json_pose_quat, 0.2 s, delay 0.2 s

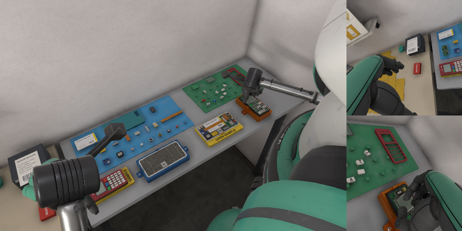R 297 -459 46, 0 0 -100, 13 -99 0, 4, tips 18 33 107, 18 61 108, 7 43 75, -10 40 66, -21 39 59. L 415 274 340, 0 0 -100, -100 0 0, 96, tips 15 12 123, 21 -106 124, 4 -106 125, -12 -107 122, -28 -104 102. Base. Camera 116 328 812, 39 -53 -75, -83 -56 -3
{"right": {"position": [0.297, -0.459, 0.046], "rotation": [0.000, -0.998, -0.064, 0.002], "gripper": 0.004, "thumb": [0.018, 0.033, 0.107], "index": [0.018, 0.061, 0.108], "middle": [0.007, 0.043, 0.075], "ring": [-0.010, 0.040, 0.066], "little": [-0.021, 0.039, 0.059]}, "left": {"position": [0.415, 0.274, 0.340], "rotation": [0.000, 0.707, -0.707, 0.000], "gripper": 0.096, "thumb": [0.015, 0.012, 0.123], "index": [0.021, -0.106, 0.124], "middle": [0.004, -0.106, 0.125], "ring": [-0.012, -0.107, 0.122], "little": [-0.028, -0.104, 0.102]}, "base": [0.000, 0.000, 0.000]}

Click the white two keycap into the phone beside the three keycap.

{"right": {"position": [0.375, -0.486, 0.041], "rotation": [0.001, -0.919, -0.395, -0.002], "index": [0.018, 0.060, 0.108], "middle": [0.006, 0.043, 0.075]}}
